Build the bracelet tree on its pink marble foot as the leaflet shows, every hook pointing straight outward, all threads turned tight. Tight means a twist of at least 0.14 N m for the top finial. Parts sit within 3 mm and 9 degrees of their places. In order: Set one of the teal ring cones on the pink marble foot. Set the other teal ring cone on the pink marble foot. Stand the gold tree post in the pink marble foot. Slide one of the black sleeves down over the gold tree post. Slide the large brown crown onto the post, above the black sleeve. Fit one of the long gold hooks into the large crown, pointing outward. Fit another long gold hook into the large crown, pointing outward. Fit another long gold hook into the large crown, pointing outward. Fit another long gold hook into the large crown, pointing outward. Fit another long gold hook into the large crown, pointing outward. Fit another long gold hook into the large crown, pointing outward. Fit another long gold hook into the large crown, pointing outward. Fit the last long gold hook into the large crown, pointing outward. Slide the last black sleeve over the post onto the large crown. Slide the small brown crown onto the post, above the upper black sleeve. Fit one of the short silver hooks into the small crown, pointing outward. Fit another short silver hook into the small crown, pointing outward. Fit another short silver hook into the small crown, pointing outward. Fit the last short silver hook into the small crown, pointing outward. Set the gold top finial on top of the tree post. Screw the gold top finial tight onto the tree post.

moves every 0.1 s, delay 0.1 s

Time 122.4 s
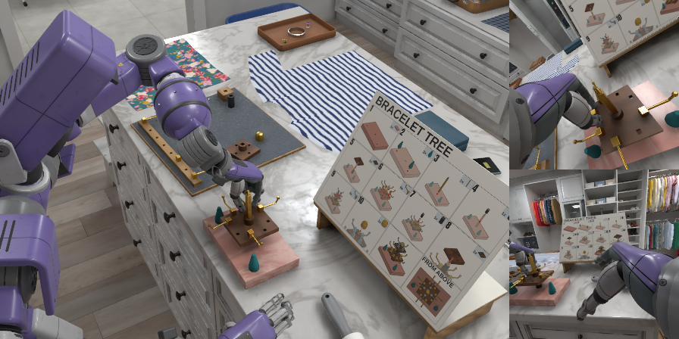C540 R498714405509564576588459524096t515488623i521606624m504606625r487607622e409710327 L496725490503600493415499447009t515470624i515436626m507456567r489458559e438660545

Lm499502504r500501505
L500499500m499501504
L500496500r500500502
L500490500500499500500m500499502
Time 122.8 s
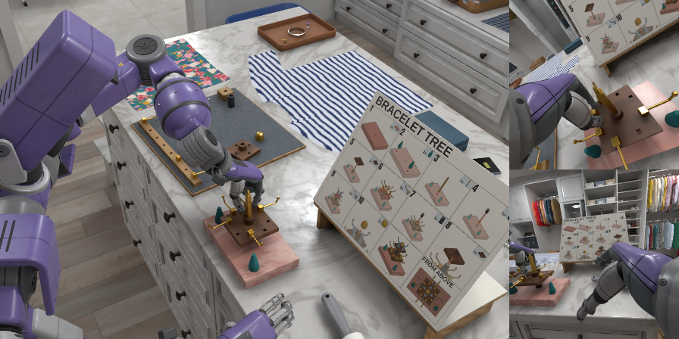C540 R498714405509564576588459524096t515488623i521606624m504606625r487607622e409710327 L496725490503600493415499447009t515471624i515436626m506458571r490460565e438660545

L497483502501496501500
L488477511503487503500e497484497
L478475521505476504500m500499501e496480496
L471484528506469505500m500499501e496485498
